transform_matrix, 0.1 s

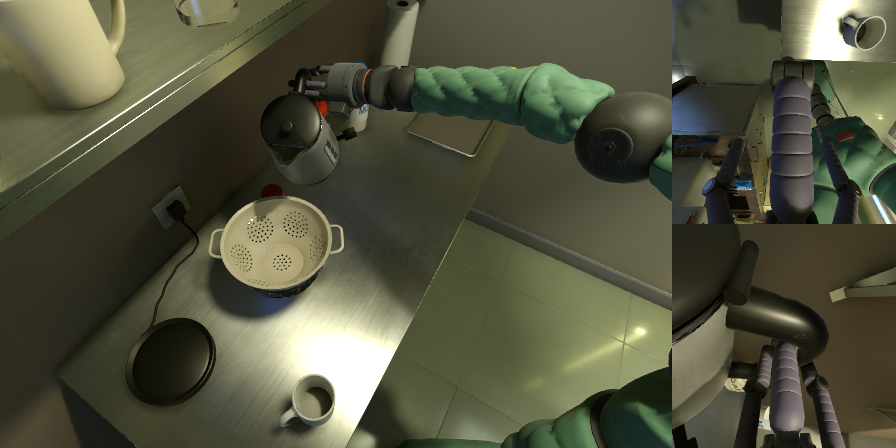R 573 -766 361, 85 -45 -28, 28 -7 96, 34. L 569 36 394, 0 0 -100, 0 -100 0, 102. Camera 476 -74 822, 2 -58 -82, -100 -4 1
right matrix: 0.452 0.275 0.848 0.573 0.890 -0.075 -0.450 -0.766 -0.061 0.959 -0.278 0.361; gripper: 0.034
left matrix: 1.000 0.001 -0.003 0.569 0.001 -1.000 0.003 0.036 -0.003 -0.003 -1.000 0.394; gripper: 0.102

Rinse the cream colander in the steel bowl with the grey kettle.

right matrix: 0.451 0.286 0.846 0.590 0.876 0.042 -0.481 -0.749 -0.173 0.957 -0.231 0.374; gripper: 0.000
left matrix: 1.000 0.001 -0.001 0.568 0.001 -1.000 0.001 0.036 -0.001 -0.001 -1.000 0.395
